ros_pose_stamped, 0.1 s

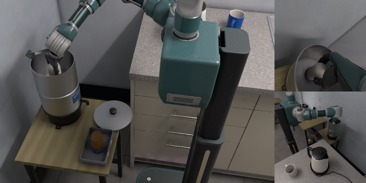R 564 -148 291, 1 1 -100, 59 -81 0, 42, tips 15 18 124, 24 76 125, 5 75 125, -10 43 56, -22 42 51. Base. Camera 84 771 1189, 9 -68 -72, -99 -15 2
pose: {position: {x: 0.5637, y: -0.1481, z: 0.2908}, orientation: {x: -0.951, y: -0.310, z: -0.005, w: 0.003}}
gripper: {position: 0.0424}
thumb: {thumb_x: 0.0147, thumb_y: 0.0180, thumb_z: 0.1242}
index: {index_x: 0.0239, index_y: 0.0757, index_z: 0.1254}
middle: {middle_x: 0.0052, middle_y: 0.0751, middle_z: 0.1247}
ring: {ring_x: -0.0101, ring_y: 0.0428, ring_z: 0.0558}
little: {little_x: -0.0218, little_y: 0.0416, little_z: 0.0511}
base: {forward: 0.0000, left: 0.0000, turn_left: 0.000}

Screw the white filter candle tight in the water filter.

pose: {position: {x: 0.5638, y: -0.1481, z: 0.2902}, orientation: {x: -0.993, y: -0.114, z: 0.000, w: 0.003}}
gripper: {position: 0.0277}
thumb: {thumb_x: 0.0190, thumb_y: 0.0560, thumb_z: 0.1112}
index: {index_x: 0.0211, index_y: 0.0558, index_z: 0.1204}
middle: {middle_x: 0.0052, middle_y: 0.0574, middle_z: 0.1189}
ring: {ring_x: -0.0106, ring_y: 0.0421, ring_z: 0.0562}
little: {little_x: -0.0214, little_y: 0.0416, little_z: 0.0512}
base: {forward: -0.0001, left: 0.0000, turn_left: 0.000}
